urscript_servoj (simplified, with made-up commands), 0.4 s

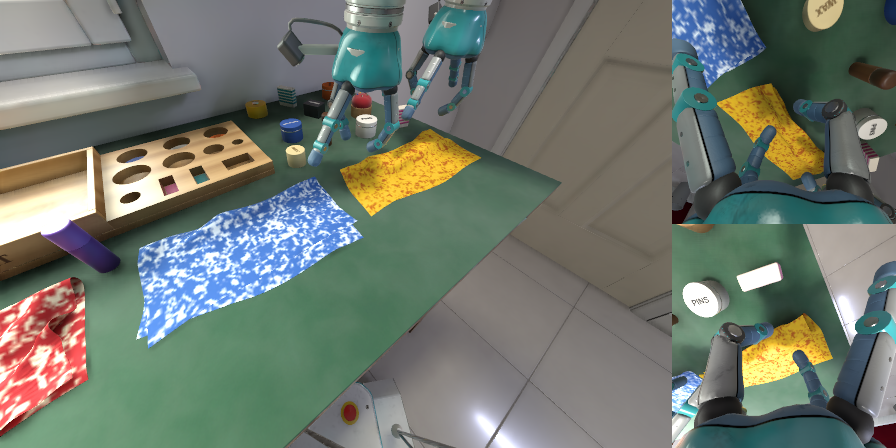R joints 83 49 -88 78 -86 69 2, 555 -238 850, 5 4 -100, -73 -68 -7, 35, tips 0 -25 123, 96 0 108, 0 24 123, -96 0 109. L joints 85 0 -73 55 -103 86 113, 464 -90 841, 4 3 -100, 74 67 5, 32, tips 0 23 123, 95 0 110, 0 -22 122, -96 0 109. Torso joints 413. Base. Head -8 48. Camera 155 -11 1003, 66 -9 -74, -14 -99 0
right: servoj([1.4412, 0.8530, -1.5359, 1.3612, -1.4935, 1.2093, 0.0403])
right: rq_move(184)
right: set_thumb([0.000, -0.025, 0.123])
right: set_index([0.096, 0.000, 0.108])
right: set_middle([0.000, 0.024, 0.123])
right: set_ring([-0.096, 0.000, 0.109])
left: servoj([1.4838, -0.0060, -1.2823, 0.9636, -1.8032, 1.4942, 1.9772])
left: rq_move(191)
left: set_thumb([0.000, 0.023, 0.123])
left: set_index([0.095, 0.000, 0.110])
left: set_middle([0.000, -0.022, 0.122])
left: set_ring([-0.096, 0.000, 0.109])
set_torso([0.413])
set_base([0.000, 0.000, 0.0000])
set_head([-0.1406, 0.8364])

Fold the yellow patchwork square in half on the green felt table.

right: servoj([1.3909, 0.8232, -1.5473, 1.3342, -1.5338, 1.1440, 0.0281])
right: rq_move(178)
right: set_thumb([0.000, -0.026, 0.123])
right: set_index([0.097, 0.000, 0.108])
right: set_middle([0.000, 0.026, 0.123])
left: servoj([1.4418, -0.0362, -1.3171, 0.9117, -1.8326, 1.4394, 1.9652])
left: rq_move(178)
left: set_thumb([0.000, 0.025, 0.123])
left: set_index([0.097, 0.000, 0.109])
left: set_middle([0.000, -0.026, 0.123])
